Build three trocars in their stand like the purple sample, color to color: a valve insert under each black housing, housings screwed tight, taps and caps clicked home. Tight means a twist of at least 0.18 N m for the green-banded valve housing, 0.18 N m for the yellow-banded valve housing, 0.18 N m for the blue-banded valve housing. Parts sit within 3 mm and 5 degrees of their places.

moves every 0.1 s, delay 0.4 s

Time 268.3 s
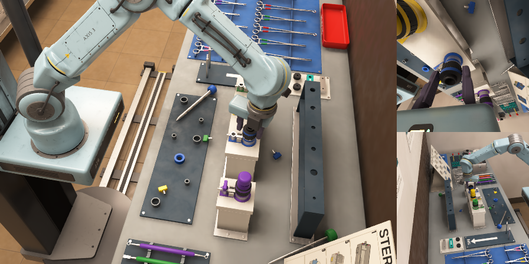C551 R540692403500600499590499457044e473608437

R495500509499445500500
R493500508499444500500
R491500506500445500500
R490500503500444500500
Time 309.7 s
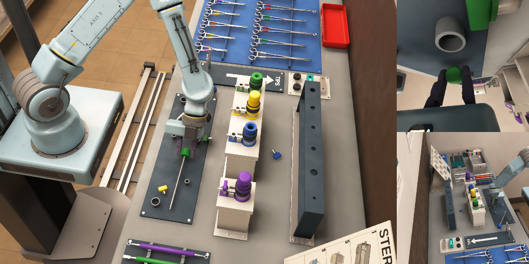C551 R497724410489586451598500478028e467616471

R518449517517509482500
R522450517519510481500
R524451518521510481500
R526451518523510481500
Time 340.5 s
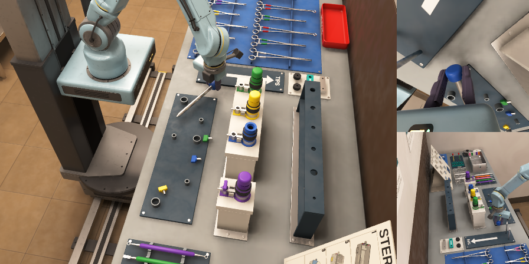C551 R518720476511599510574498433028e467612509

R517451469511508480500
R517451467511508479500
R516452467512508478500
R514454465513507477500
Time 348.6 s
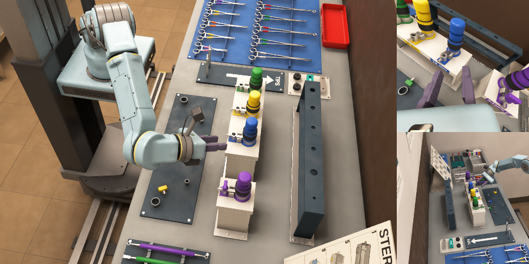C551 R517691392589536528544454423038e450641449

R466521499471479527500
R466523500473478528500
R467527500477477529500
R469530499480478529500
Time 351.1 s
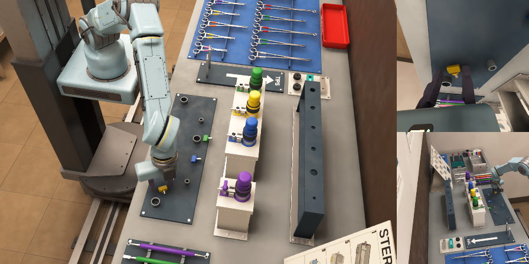C551 R483727386504599487595500532038e464635462

R496503498500500500462
hold
hold
R500500500
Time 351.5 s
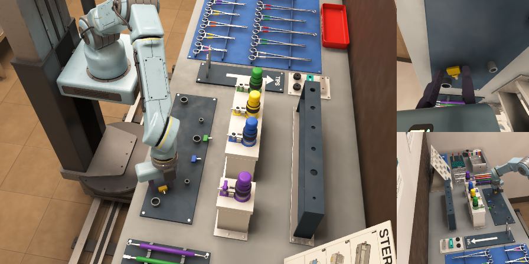C551 R483728386504599487595500532038e464635462

hold
hold
hold
hold
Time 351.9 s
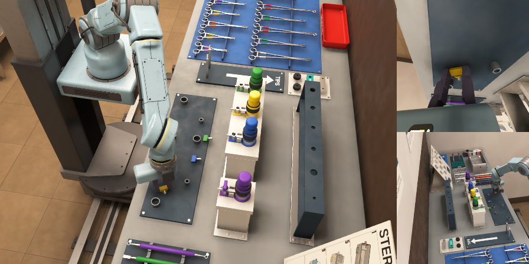C551 R482729386504599487595500532023e463635461

R501496500500501498500
R502491502500504496500
R504480505500511490500
R509471509501518484500
R514465514504524478500
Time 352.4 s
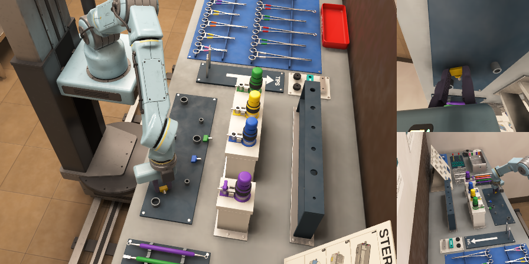C551 R482729386504599487595500532023e463636461

R520465517507527474500
R523466518509529472500e483477518
R526469519512529470500
R528472520515528469500
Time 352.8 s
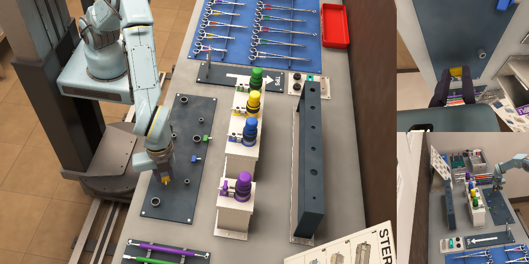C551 R485719389520597485598482511023e459629465

R527474519517526469500
R527475520519523468500
R527476521521521467500
R528478522523519468500
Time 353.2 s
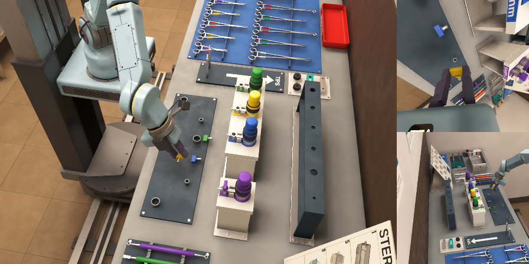C551 R495704397553583484576445465023e451619472

R529479523524516468500
R529481525525513467500
R529484526525510467500
R530489528524506469500
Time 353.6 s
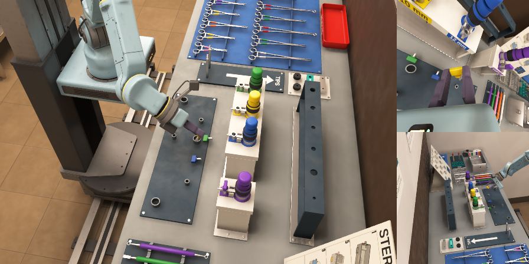C551 R506694405578560482533436430023e444614477

R529494529523504471500
R524502524519502477500
R518509518513500483500
R510509510508499489500
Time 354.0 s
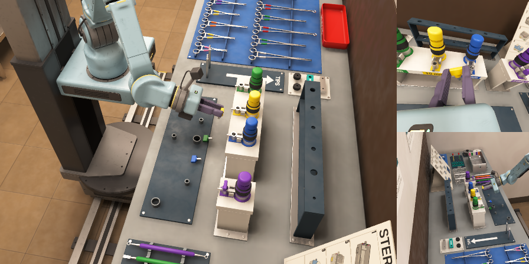C551 R520685417596520479487468406023e444614477

R504505504503499495500
R501503501
hold
R500501500501500500500
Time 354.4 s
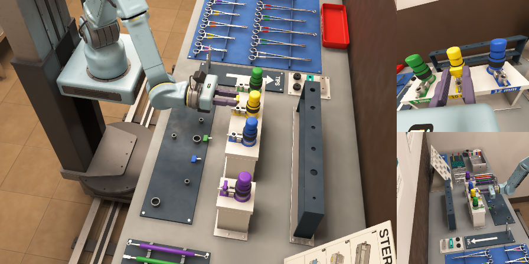C551 R529687426598495479479498402023e450619472

hold
hold
hold
R500501500499498500500
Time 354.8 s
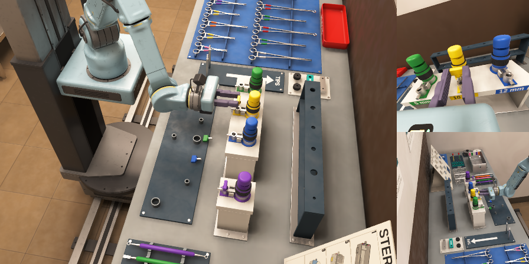C551 R529687427598493479479501402023e451621470

R500503500499497500500
R500505500
R500505500
R500505500
R500505500
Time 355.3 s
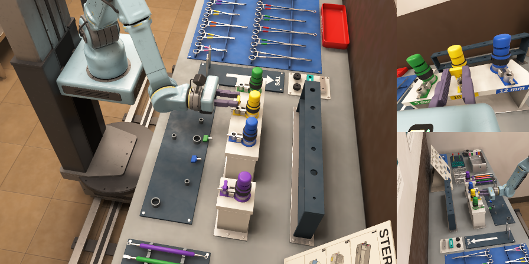C551 R529688427598493480480501402023e451621470

R500506500
R500506500
R500506500
R500505500
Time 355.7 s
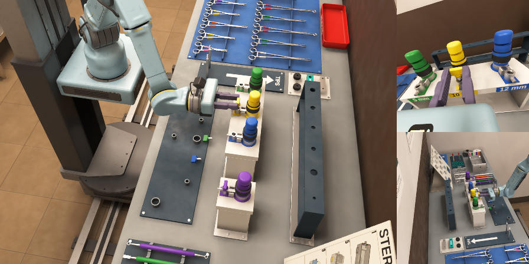C551 R529690427598493482482501402023e451623468

R500505500
R500508500
R500510500
R500512500
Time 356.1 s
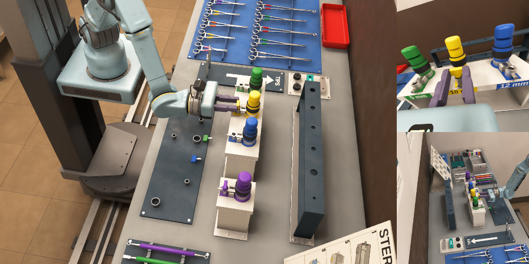C551 R529692427598493482482500402023e452624467

R500513500
R501501499500500501500
R500500500500500502500
R500500500500500502500
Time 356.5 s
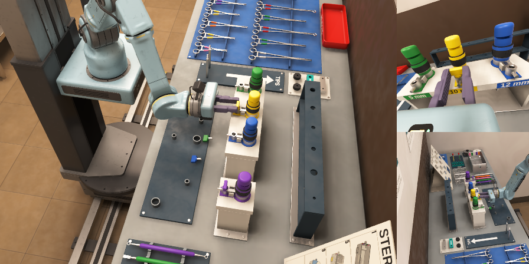C551 R529693427598491481481501402023e453625465

hold
hold
hold
R500500500500500501510
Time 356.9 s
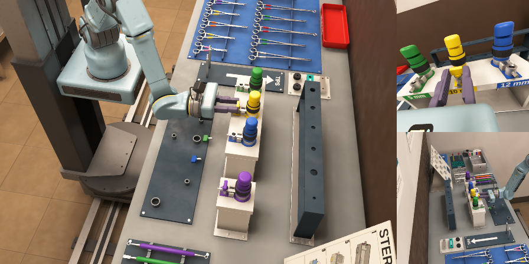C551 R530693427598491481481501402023e452625466

R500500500500500501509
R500500500
hold
hold
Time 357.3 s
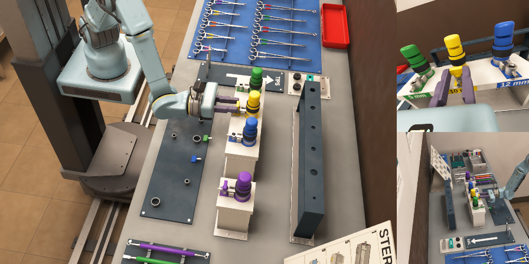C551 R529693427598492482482501402023e453625466

R500500498
R499500497
hold
hold
hold
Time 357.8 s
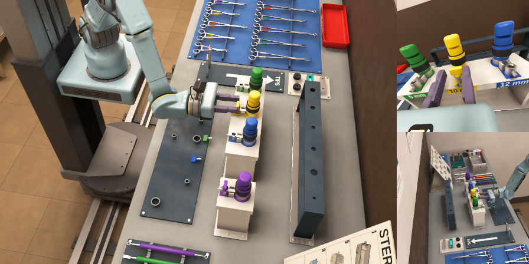C551 R529693427598493481482501402032e452625466

R496501501497500502500
R491501502494500504500
R486502502486501509500
R483504502478500515500
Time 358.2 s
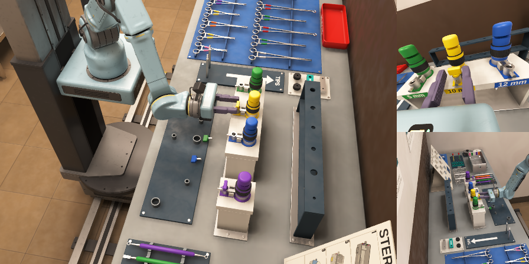C551 R529693426598493482482501402032e452625466

R481504503471498519500
R480504502467497522500
R480505501466495523500
R480505499465492524500
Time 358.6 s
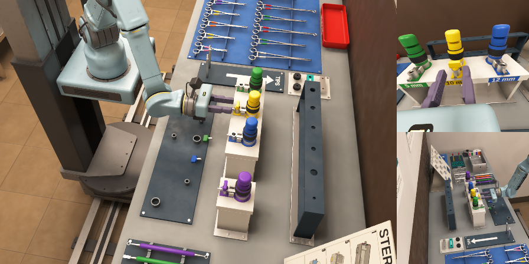C551 R525694427598500482482483403032e451623468

R481506497466489524500
R483506496467487523500
R485507494468485523500
R486507492469483523500
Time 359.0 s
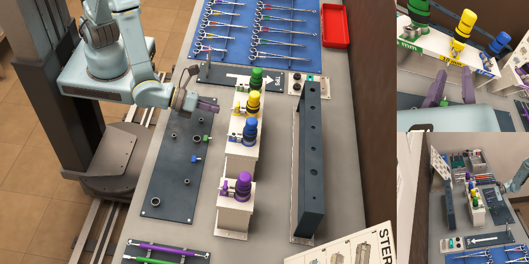C551 R516696427596523482502435424032e448616476

R486509491470480523500
R487509490471477524505
R488510491474476523500
R489511490475474522500
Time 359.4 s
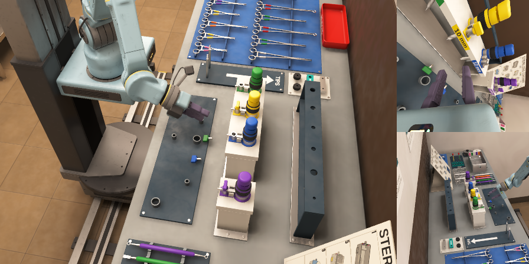C551 R508699425587547484541414469032e446611482

R489512489477472521500
R490513490478470522500
R491515491480469521500
R493517492482468521500
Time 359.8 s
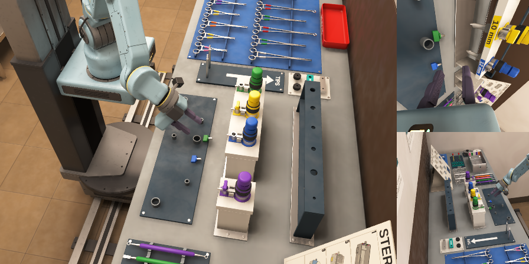C551 R503703421572569487569432525037e446611484

R494520492485466520500
R497522494487466519500
R499519496491472516500
R501514499494480511500
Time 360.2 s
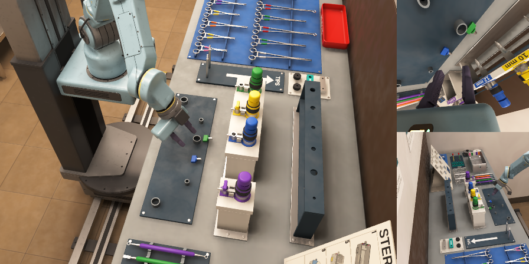C551 R498709416552585491561471574037e449613482

R501508500497489506500
R501505500499495503500
R500502500
hold
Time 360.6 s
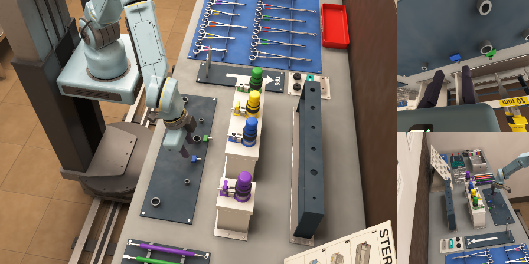C551 R497717414533594495528495596037e456618478

R500500500500500500500
R500500500
hold
hold
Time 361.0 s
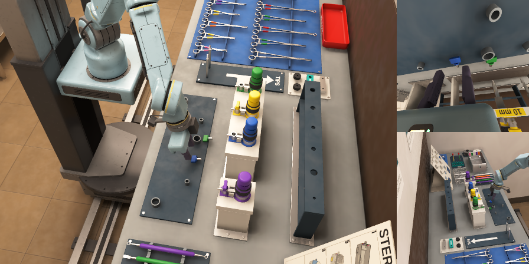C551 R498720414528596496517500599037e458620477

R502506500
R503512499500499500500
R504514498
R504514498500499501500
R504513499
R503510499500499500500
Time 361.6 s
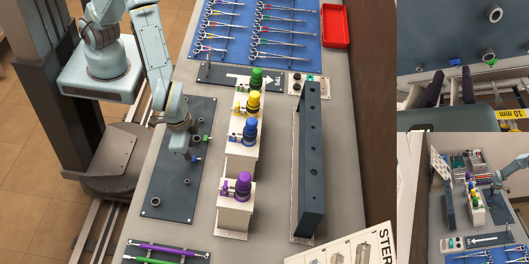C551 R498721414528596496516500599037e458620476

hold
R500501500
hold
hold
